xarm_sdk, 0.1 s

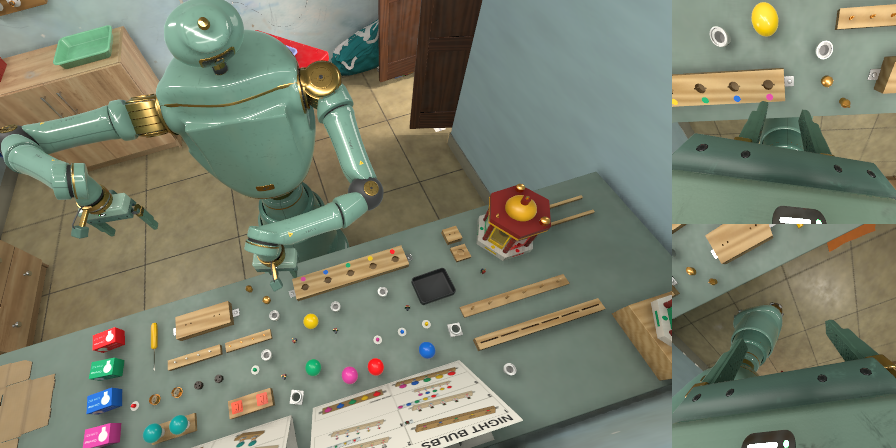R 337 -320 309, -1 0 -100, 0 -100 0, 110. L 459 52 139, 0 1 -100, -12 -99 -1, 44. Base. Camera 858 261 1042, -51 -4 -86, 11 99 -11
right.set_servo_cartesian([337.4, -319.8, 309.1, -179.8, 0.6, 0.1])
right.set_gripper_position(850)
left.set_servo_cartesian([459.1, 52.3, 139.1, -179.6, 0.2, -6.7])
left.set_gripper_position(342)
base.move(0.0, 0.0, 0.0)

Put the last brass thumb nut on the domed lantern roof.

right.set_servo_cartesian([337.3, -319.5, 309.3, -179.7, 0.6, 0.1])
left.set_servo_cartesian([469.2, -1.0, 131.6, -180.1, 0.1, -8.7])
